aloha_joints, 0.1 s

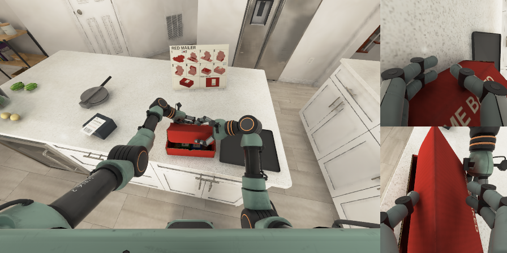R joints 9 -4 109 47 -91 7, 513 -38 155, 29 77 -56, 93 -9 36, 67, tips 0 -44 145, 12 41 147, -12 40 147. L joints 44 -8 39 42 -74 73, 649 -18 50, 11 -73 -68, -28 -67 68, 17, tips 0 18 146, 12 -16 147, -12 -16 147. Torso joints 846. Base. Head 0 52. Camera 129 0 687, 62 0 -79, 0 -100 0
[0.772, -0.146, 0.678, 0.727, -1.298, 1.278, 0.14, 0.000, 0.018, 0.146, 0.012, -0.016, 0.147, -0.012, -0.016, 0.147, 0.149, -0.075, 1.895, 0.814, -1.581, 0.123, 0.53, 0.000, -0.044, 0.145, 0.012, 0.041, 0.147, -0.012, 0.040, 0.147, 0.846, 0.000, 0.000, 0.000, -0.001, 0.906]

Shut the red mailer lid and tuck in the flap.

[0.759, -0.147, 0.691, 0.731, -1.289, 1.284, 0.14, 0.000, 0.019, 0.146, 0.012, -0.017, 0.147, -0.012, -0.017, 0.147, 0.178, -0.063, 1.861, 0.833, -1.580, 0.107, 0.40, 0.000, -0.037, 0.145, 0.012, 0.041, 0.146, -0.012, 0.040, 0.147, 0.846, 0.000, 0.000, 0.000, -0.001, 0.906]
